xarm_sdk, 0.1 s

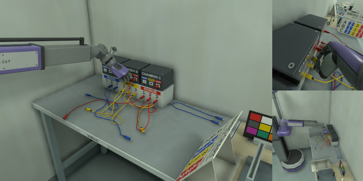R 863 30 886, 42 15 -89, 14 -99 -10, 0, tips 17 40 103, 20 54 102, 6 34 82, -8 31 75, -17 31 66. Base. Camera 71 -849 1423, 62 63 -46, 70 -71 -2
arm.set_servo_cartesian([862.6, 29.9, 885.9, -173.9, -25.9, 5.3])
arm.set_gripper_position(0)
arm.move_thumb(17.3, 40.3, 102.8)
arm.move_index(19.6, 54.5, 101.7)
arm.move_middle(6.4, 34.2, 81.8)
arm.move_ring(-8.4, 30.6, 75.2)
arm.move_little(-17.1, 31.3, 66.0)
base.move(0.0, 0.0, 0.0)

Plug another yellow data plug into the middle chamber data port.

arm.set_servo_cartesian([860.1, 37.7, 886.6, -173.9, -25.9, 5.3])
arm.set_gripper_position(68)
arm.move_thumb(17.3, 29.3, 104.7)
arm.move_index(17.1, 68.5, 105.4)
arm.move_middle(6.3, 35.2, 84.8)
arm.move_ring(-8.4, 31.6, 78.2)
arm.move_little(-17.7, 31.9, 69.4)
